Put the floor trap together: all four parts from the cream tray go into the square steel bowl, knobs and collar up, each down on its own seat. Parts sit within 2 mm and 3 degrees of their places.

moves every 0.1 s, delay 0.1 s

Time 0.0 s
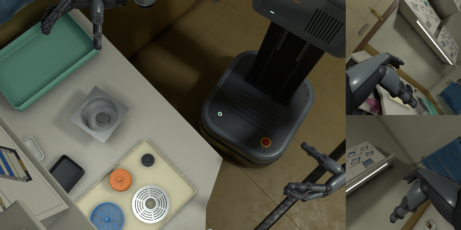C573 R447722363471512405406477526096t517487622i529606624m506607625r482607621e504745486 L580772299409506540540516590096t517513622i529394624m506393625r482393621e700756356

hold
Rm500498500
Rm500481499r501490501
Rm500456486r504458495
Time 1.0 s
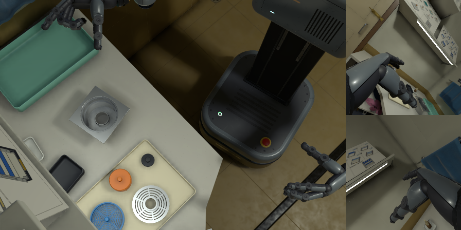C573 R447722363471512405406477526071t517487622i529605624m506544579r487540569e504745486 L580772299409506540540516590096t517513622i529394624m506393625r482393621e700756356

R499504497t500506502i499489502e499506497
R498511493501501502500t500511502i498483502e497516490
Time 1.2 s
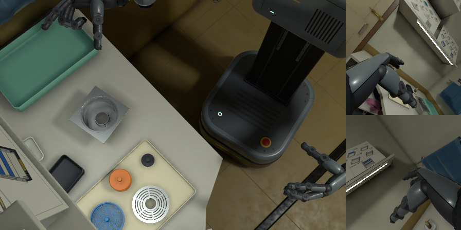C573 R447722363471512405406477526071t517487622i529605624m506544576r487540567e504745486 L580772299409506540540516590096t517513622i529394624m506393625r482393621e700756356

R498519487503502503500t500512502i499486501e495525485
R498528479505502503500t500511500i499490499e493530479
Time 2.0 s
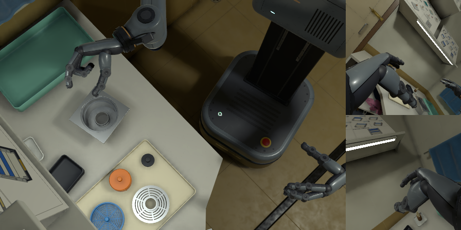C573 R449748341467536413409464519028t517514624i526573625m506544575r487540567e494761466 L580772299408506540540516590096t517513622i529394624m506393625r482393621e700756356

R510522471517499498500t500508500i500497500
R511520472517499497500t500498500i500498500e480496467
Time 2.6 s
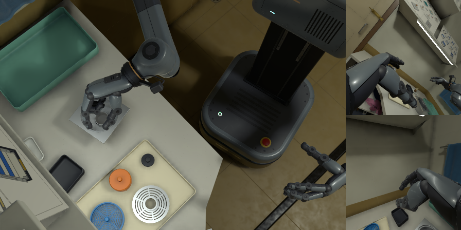C573 R456762324472569433406465503015t517522623i525564624m506544575r487540567e480759444 L580772299408506540540516590096t517513622i529394624m506393625r482393621e700756356

R508516477517498496500t499502500i500503500m500501500r500501500
R508515477517498496500t500500501r500500501
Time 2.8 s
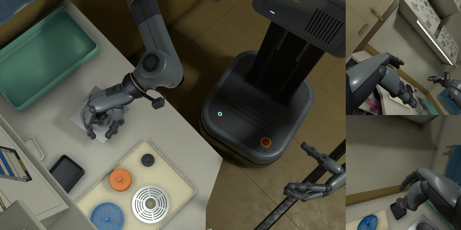C573 R457765320474576440406467500012t517525623i525563624m506543574r487540566e479760435 L580772299408506540540516590096t517513622i529394624m506393625r482393621e700756356

R507514478517498496500i501508502
R506514479517498495500m500500501
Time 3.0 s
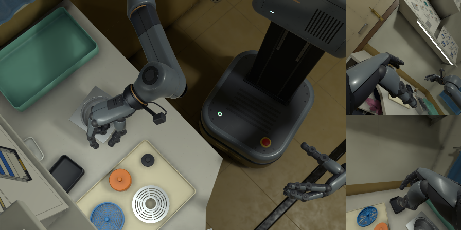C573 R459770314478585453404471493013t517526623i525566624m506544574r487541566e478760427 L580772299408506540540516590096t517513622i529394624m506393625r482393621e700756356

R505514480516499495500t500499500
R505513480516499495500e499489465
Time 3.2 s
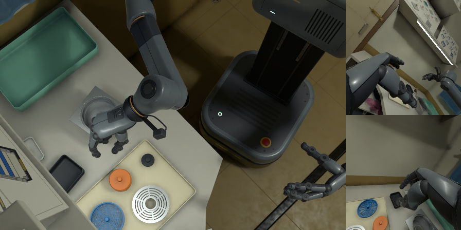C573 R460774310482592464403477488015t517525624i525568625m506544575r487540567e478760419 L580772299408506540540516590096t517513622i529394624m506393625r482393621e700756356

R504513481516498495500e499485466
R502513482516498494500e503488466
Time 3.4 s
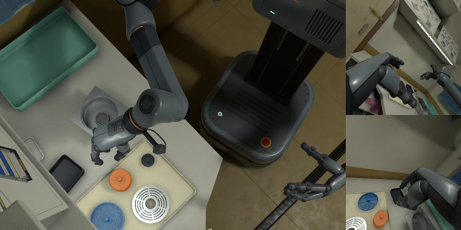C573 R461776307485595473403481486015t517525624i525568625m506544575r487540567e478758411 L580772299408506540540516590096t517513622i529394624m506393625r482393621e700756356

R502512485515499494500
R501510487513499495500
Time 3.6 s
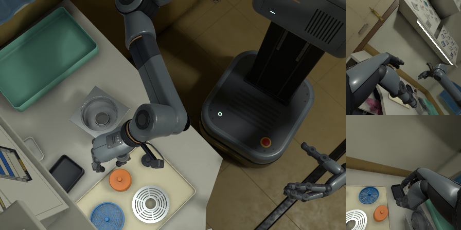C573 R462780303491599488402489482016t517524624i525568625m506544575r487540567e478755403 L580772299408506540540516590096t517513622i529394624m506393625r482393621e700756356

R500507492508499496500
R500503497
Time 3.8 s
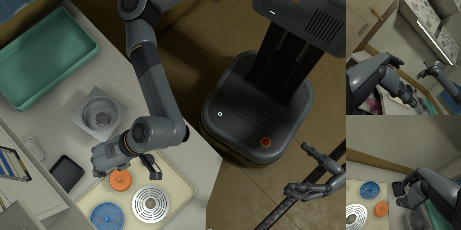C573 R462782300495600497402494480016t517524624i525568625m506544575r487540567e480753397 L580772299408506540540516590096t517513622i529394624m506393625r482393621e700756356

hold
hold
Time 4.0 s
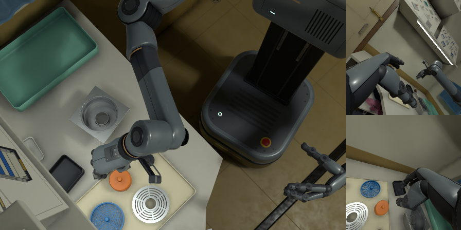C573 R463783300496600498402496480016t517524624i525568625m506544575r487540567e481753395 L580772299408506540540516590096t517513622i529394624m506393625r482393621e700756356

hold
R500502500 L500502500
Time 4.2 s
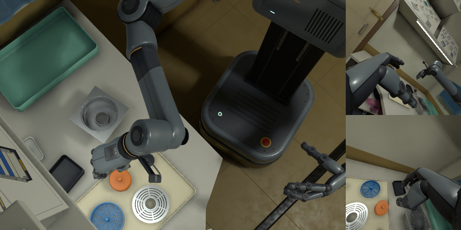C573 R462783300496600498402495480016t517524624i525568625m506544575r487540567e481753395 L580772299409506540540516590096t517513622i529394624m506393625r482393621e700756356

R500507500e500506500 L500507500e500507500
R500514500e500514499 L500514500e500515500
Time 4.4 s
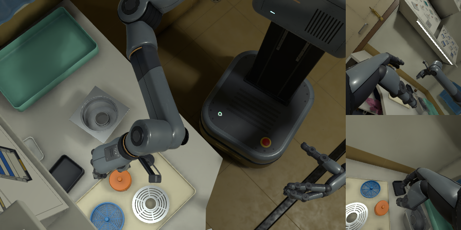C573 R462783300496600497402495480016t517524624i525568625m506544575r487540567e481753395 L580773299409506540540516590096t517513622i529394624m506393625r482393621e700756356

R499520500e500519499 L500520500e500520500
R499524500e500521500 L500524500e499522500
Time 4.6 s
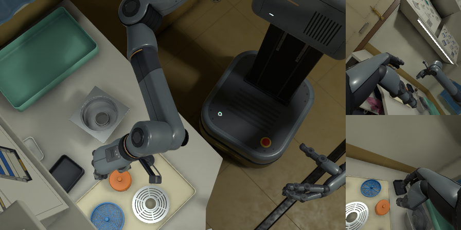C573 R462786300496600498402495480016t517524624i525568625m506544575r487540567e481756395 L580775299409506540540516590096t517513622i529394624m506393625r482393621e700759356

R500524500e501522500 L500524500e499522500
R500521501e501521500 L500521500e500520500
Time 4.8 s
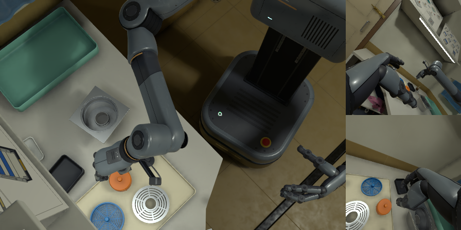C573 R462793300496600498402495480016t517524624i525568625m506544575r487540567e481761395 L580782299409506540540516590096t517513622i529394624m506393625r482393621e700764356

R500517501e500518499 L500518500e500518500
R500518500e500517499 L500518500e500518500
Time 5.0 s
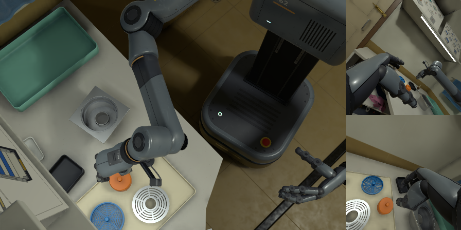C573 R462797300496600498402495480016t517524624i525568625m506544575r487540567e481766396 L580787299408506540540516590096t517513622i529394624m506393625r482393621e700769356

R500517500e500517499 L500517500e500518500
R500518500e500518499 L500518500e501518500
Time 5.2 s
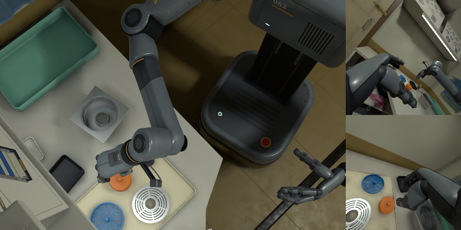C573 R462802300496600498402495480016t517524624i525568625m506544575r487540567e481770396 L580791299409506540540516590096t517513622i529394624m506393625r482393621e700773356

R500518500e500519499 L500518500e501518500
R500518500e500519499 L500518500e500519500
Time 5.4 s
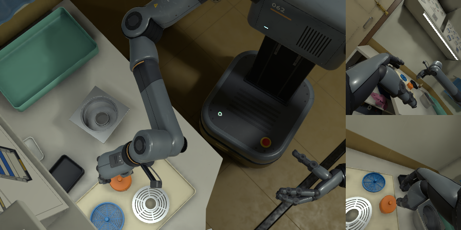C573 R462806300496600498402495480016t517524624i525568625m506544575r487540567e481774396 L580795299408506540540516590096t517513622i529394624m506393625r482393621e700777356

R500518500e500519499 L500519500e500519500
R500519500e500519499 L500519500e500519500
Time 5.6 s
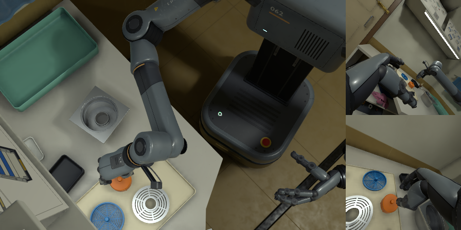C573 R462810300496600497402495480016t517524624i525568625m506544575r487540567e481778396 L580799299408506540540516590096t517513622i529394624m506393625r482393621e700781356

R500517500e499518499 L500516500e501518500
R501511501e499514499 L500510500e502514500
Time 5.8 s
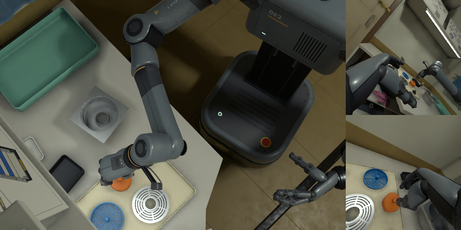C573 R462814300496600498402495480016t517524624i525568625m506544575r487540567e481782395 L580803299408506540540516590096t517513622i529394624m506393625r482393621e700785356

R500503501
L500500501
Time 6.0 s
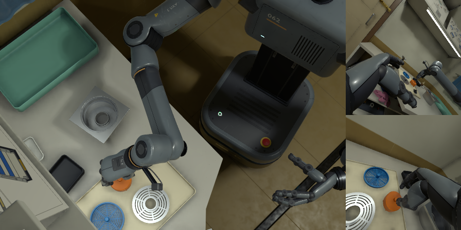C573 R462816300496600498402495480016t517524624i525568625m506544575r487540567e481786395 L580805299408506540540516590096t517513622i529394624m506393625r482393621e700789356

R500500500
hold
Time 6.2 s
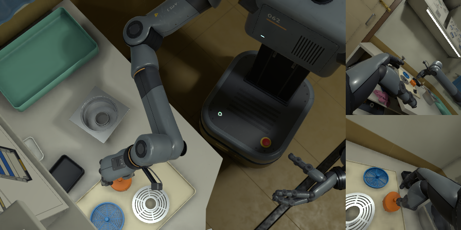C573 R462815300496600497402495480016t517524624i525568625m506544575r487540567e480786395 L580805299409506540540516590096t517513622i529394624m506393625r482393621e700789356

hold
R500509505
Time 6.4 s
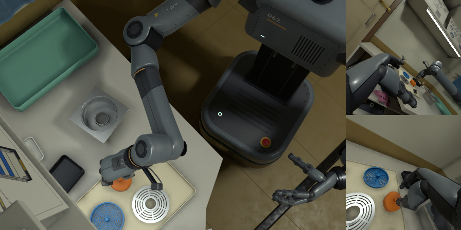C573 R462815300496600497402495480016t517524624i525568625m506544575r487540567e481786395 L580805299409506540540516590096t517513622i529394624m506393625r482393621e700789356

R500518509
R499523507
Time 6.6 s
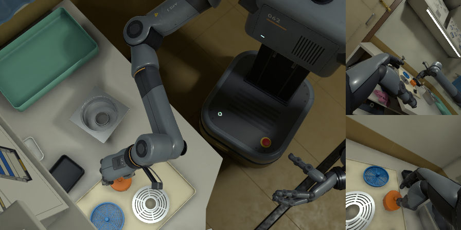C573 R462818301496600498402495480016t517524624i525568625m506544575r487540567e480786396 L580805299409506540540516590096t517513622i529394624m506393625r482393621e700789356

R500523502t500503500i500496500
R501516499t500506500i500494500
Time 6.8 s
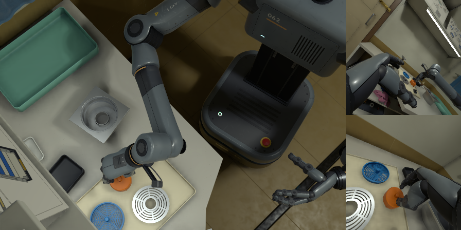C573 R462823303496600498402495480016t517524624i525568625m506544575r487540567e481789398 L580805299409506540540516590096t517513622i529394624m506393625r482393621e700789356

R500509499
Rt500505500i500494500
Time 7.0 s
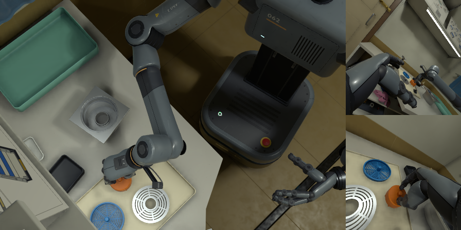C573 R462826302496600497402495480010t517528624i525564625m506544575r487540567e481790399 L580805299409506540540516590096t517513622i529394624m506393625r482393621e700789356

Rt500505500i499494500
Rt500505500i500494500
